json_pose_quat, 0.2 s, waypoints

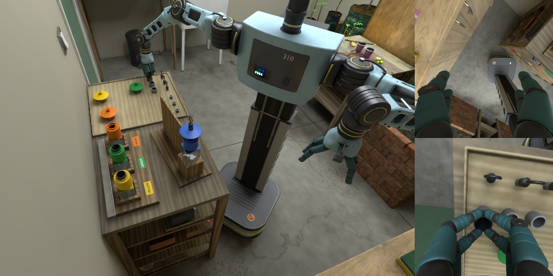R -4 -742 878, 0 0 -100, 48 88 0, 1, tips 19 -9 130, 19 8 130, -19 8 130, -19 -11 130. L 341 276 1153, 0 0 -100, 0 -100 0, 112, tips 19 66 131, 19 -66 131, -19 -66 131, -19 66 131. Base. Camera 897 190 1708, -59 -33 -74, -54 84 5
{"right": {"position": [-0.004, -0.742, 0.878], "rotation": [0.001, 0.248, 0.969, 0.001], "gripper": 0.001, "thumb": [0.019, -0.009, 0.130], "index": [0.019, 0.008, 0.130], "middle": [-0.019, 0.008, 0.130], "ring": [-0.019, -0.011, 0.130]}, "left": {"position": [0.341, 0.276, 1.153], "rotation": [0.001, -1.000, 0.000, 0.001], "gripper": 0.112, "thumb": [0.019, 0.066, 0.131], "index": [0.019, -0.066, 0.131], "middle": [-0.019, -0.066, 0.131], "ring": [-0.019, 0.066, 0.131]}, "base": [0.000, 0.000, 0.000]}

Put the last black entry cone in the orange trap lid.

{"right": {"position": [0.059, -0.709, 0.925], "rotation": [0.002, 0.247, 0.969, 0.002], "gripper": 0.000, "thumb": [0.018, 0.003, 0.124], "index": [0.019, -0.011, 0.119], "middle": [-0.019, -0.010, 0.119], "ring": [-0.019, 0.009, 0.120]}, "left": {"position": [0.341, 0.277, 1.153]}}
